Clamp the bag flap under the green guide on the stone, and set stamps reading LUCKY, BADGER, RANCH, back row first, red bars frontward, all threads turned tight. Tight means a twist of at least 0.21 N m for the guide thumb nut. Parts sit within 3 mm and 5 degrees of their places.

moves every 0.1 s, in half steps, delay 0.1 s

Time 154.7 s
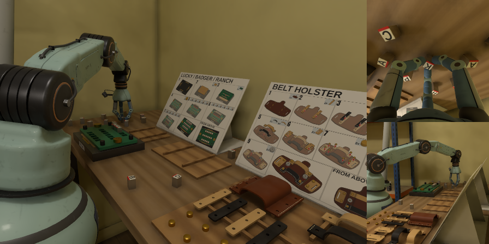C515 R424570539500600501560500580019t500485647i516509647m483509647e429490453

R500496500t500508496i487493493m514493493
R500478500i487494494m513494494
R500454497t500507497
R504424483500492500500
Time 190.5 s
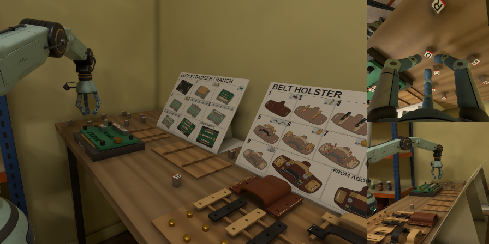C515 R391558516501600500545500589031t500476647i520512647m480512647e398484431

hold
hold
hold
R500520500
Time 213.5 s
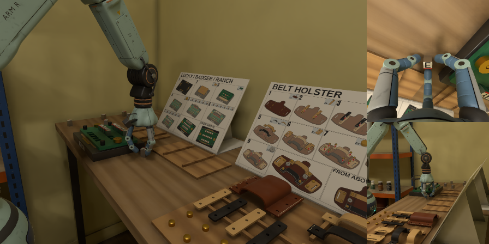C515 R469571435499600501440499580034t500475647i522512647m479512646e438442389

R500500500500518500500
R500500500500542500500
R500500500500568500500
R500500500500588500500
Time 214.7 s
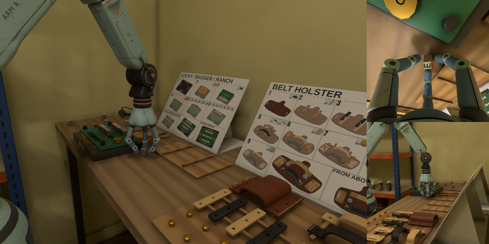C515 R469571435501600501589499546034t500475647i522512647m479512646e438442389

R500500500500600500500
R500500500500594500500
R500498500500574500500
R500500500500550500500t500506500i495497500m503498501
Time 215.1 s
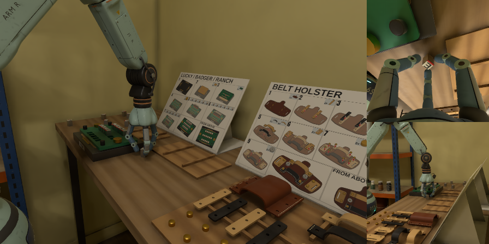C515 R469570435501600500597499476034t500475647i522512647m479512646e438442389

R500500500500526500500
Rt500506500m504498500
Rt500506500i495497500m505497500
Rt500506500i495497500m505497500
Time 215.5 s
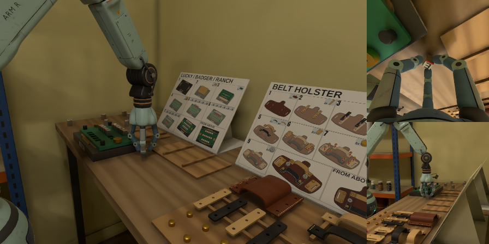C515 R469570435500600500592499460024t500481647i517510647m482511647e438442389

Rt500506500i495497500m505497500
Rt500502498i497498498m503498498
Rt500505497i492496496m508496496
Rt500508495i488494493m512494493
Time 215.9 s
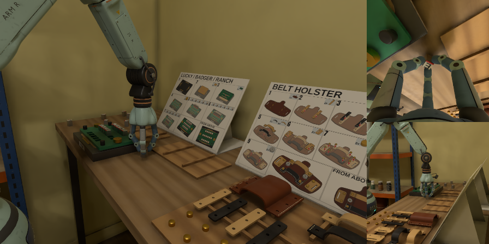C515 R469570435501600500592499461019t500484647i516509647m484509647e438442389

hold
hold
hold
R500480500
R500456500500498500500
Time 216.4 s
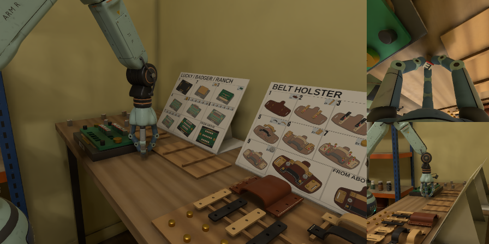C515 R469570435501600500592499461017t500485646i515508647m485509646e438442389

R494426502500486500500
R486408509500470500500
R471426516500440500500
R459456523500412500500
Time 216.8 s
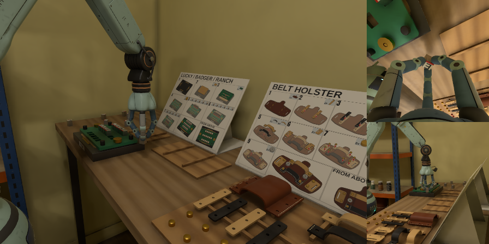C515 R468556436501600500596499471017t500485646i515508647m485509646e432436382

R456480526500402500500
R455494527498400501500
R454500525498398501500
R454500525500400500500
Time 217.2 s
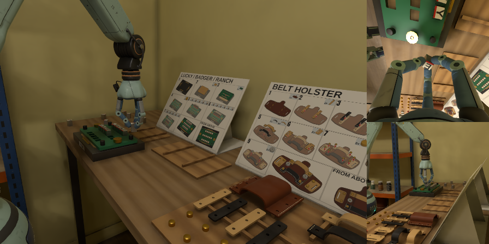C515 R459550441501600500591499541017t500485646i515508647m485509646e427433381

R455500524500400500500
R454500525498398501500
R454500525500398503500
R454500525500400503500
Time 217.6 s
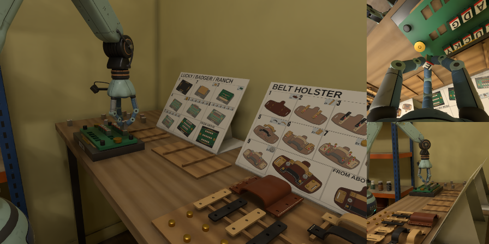C515 R448550447501600501537499593017t500485646i515508647m485509646e424434383

R456502526501400502500
R456508526501402502500
R464520519500420500500i488495493m512496494
R475532513500444500500
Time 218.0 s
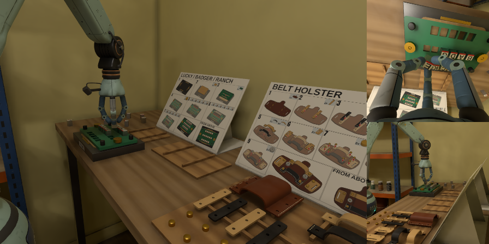C515 R440550452500600501471499596017t500485646i515508647m485509646e422435386

R485538507500470500500
R497536503
R500522500
hold
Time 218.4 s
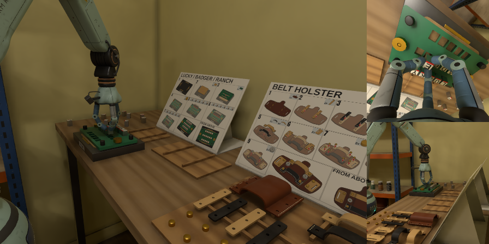C515 R435558455500600501439499579017t500486646i515508646m485509646e422438391

hold
hold
hold
R502502499500498500500
R502504499
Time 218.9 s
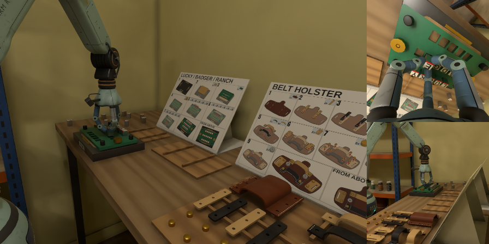C515 R435559455500600501439499579017t500486646i515508646m485509646e422438392

R500508500
R500512500t500506497i487496494
R500514500
R500514500
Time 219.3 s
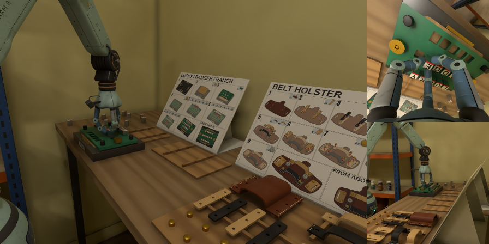C515 R435561454500600501439499579017t500486646i515508646m485509646e422439393

hold
R500502500
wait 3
Rt500503499i494498497m506497497
Rt500501500i499500500m501500500
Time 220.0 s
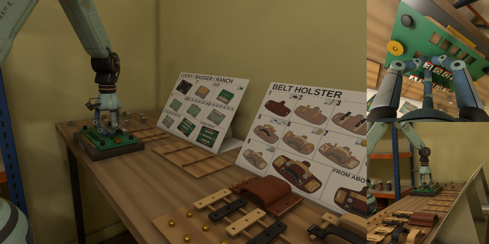C515 R435563454500600501439499579017t500486646i515509646m485509646e423439394

Rt500498500i502501500m498501500
Rt500497500i502501500m498502500
hold
Rm499501500
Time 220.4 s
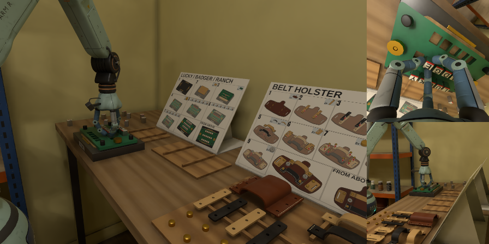C515 R435562454500600501439499579021t500484646i517510646m483510646e423439394

hold
Rt500498500m500499500
Rt500497500
hold
Ri501501500
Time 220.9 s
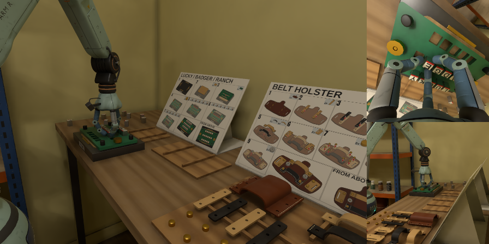C515 R435562454500600501439499579024t500481646i517510646m482511646e423439394

R500488500
R500468500
R486452514500508500500t500497500i502501500m497501500
R458444540501524502500
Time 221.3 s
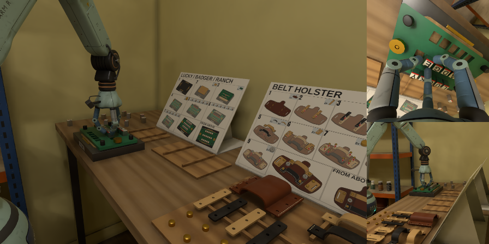C515 R435559454500600501439499579025t500480646i518511646m482510646e422438392

R431456564501540502500
R413478583503550503500m499501500
R405496589501554504500
R403502590501556504500
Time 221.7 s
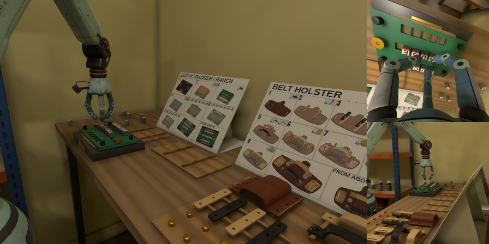C515 R421550467499600502462498593030t500477646i520511646m480511646e416439395

R403502590504558505500
R402500589504558505500
R403500590502556506500
R402502591502556506500
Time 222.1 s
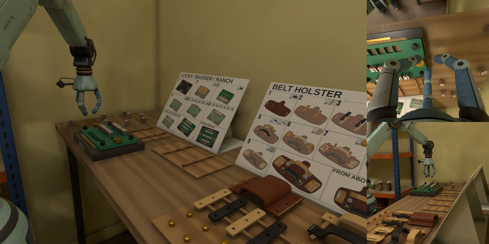C515 R400550487497600503505497600030t500477646i520511646m480512646e408448408

R403502590502556506500
R403502590502558506500
R409512585501554504500
R422530575501544504500
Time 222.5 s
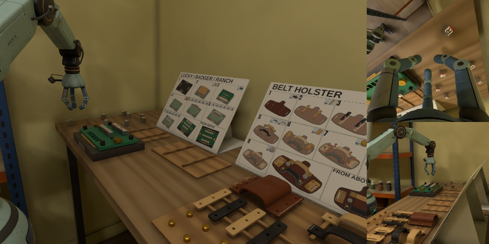C515 R378550507495600505547498588030t500477646i520511646m480512646e396465422

R444544554501532504500
R475548526
R494536508
R500516500503500500500
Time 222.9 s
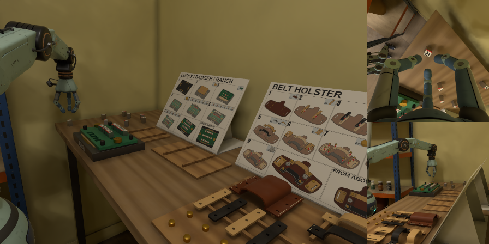C515 R366558519495600505566500575030t500477646i520511646m480512646e388487431

hold
hold
hold
hold
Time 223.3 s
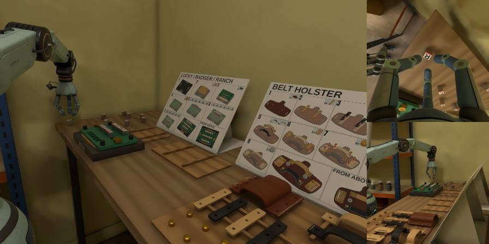C515 R366560519494600507566499575030t500477646i520511646m480512646e388486431

R498518501
R497538503t500504500i496498500m504498500
R497548503
R496542501500500503500m504498500
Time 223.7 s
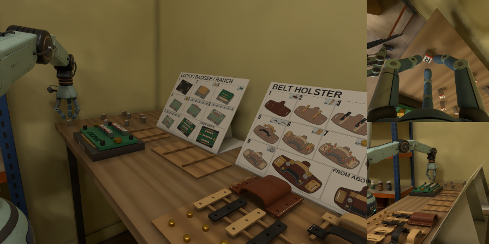C515 R365566519494600507566499575027t500478646i518511646m481511646e387489431

R497524500t500504500i496498500m504498500
R500508500i496498500m502499500
Rt500504501i501500500m499500500
Rt500504501m499501500
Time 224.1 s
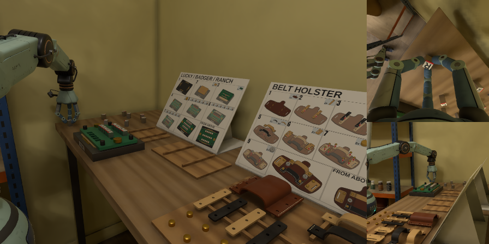C515 R365570519493600507566500575020t500483646i516509647m483509647e387491432

Rt500504501
Rt500501499i495498499m504498499
R500496500t500503497i491495496m509495496
R502478499t500507495i486492494m513492494
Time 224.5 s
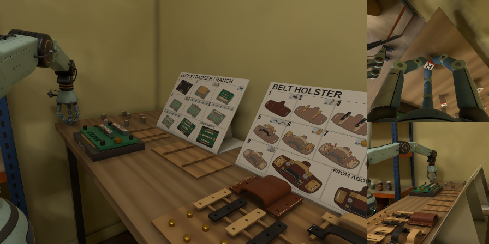C515 R365570519493600506566500575018t500486647i516509647m483509647e387491432

R505456496t500508496m513493494
R517428486500494500500i488495495m512495495
R531410472499486498500
R556424449499474498500
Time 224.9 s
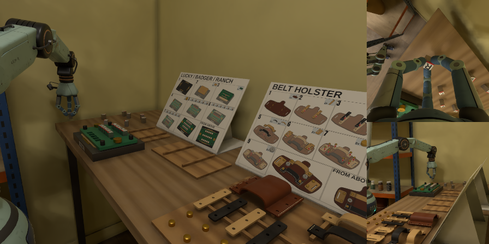C515 R367558517493600507564499577015t500487645i515507646m484508646e389484430

R579454429499460498500
R592478416499452498500
R595492411499448498500
R595498411497448497500
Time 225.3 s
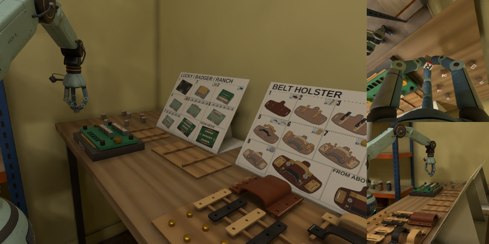C515 R385549501493600505538498593015t500487645i515507646m484508647e399461419

R596500413496448498500
R595502414497448500500m513495494
R595502414497450500500
R596500413497450500500
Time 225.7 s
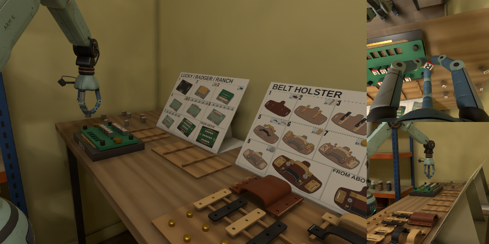C515 R406549481492600501498498600015t500487645i515508646m484508646e410447406

R593500415497448500500
R593500415497448500500t500506498
R589502419496452501500
R575504430498460501500
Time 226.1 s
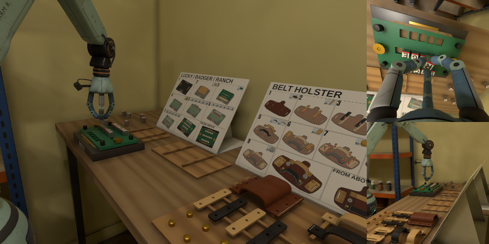C515 R426550462492600498461499592015t500487646i515507646m484508646e419439395

R559508446498468501500
R542518463497476500500
R530528473497484500500
R514536483499492498500
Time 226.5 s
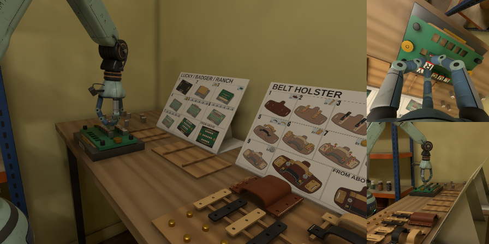C515 R438553451492600495441499581015t500487646i515508646m484508646e424437389

R502536493
R497522500
R498508501500500500500
hold
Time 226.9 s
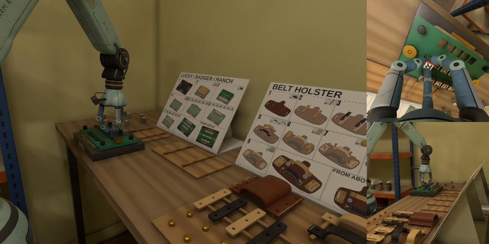C515 R439559450492600495440499580015t500487646i515508646m484508646e425438391

hold
Ri487495494
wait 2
R502502499503500500500
R502504499506500501500
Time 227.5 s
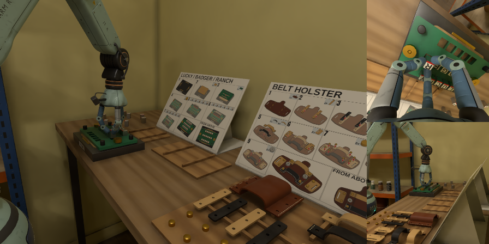C515 R439559450492600495440499580015t500487646i515508646m484508647e425438391

R500508497
R499512498
R500516500
R500514500
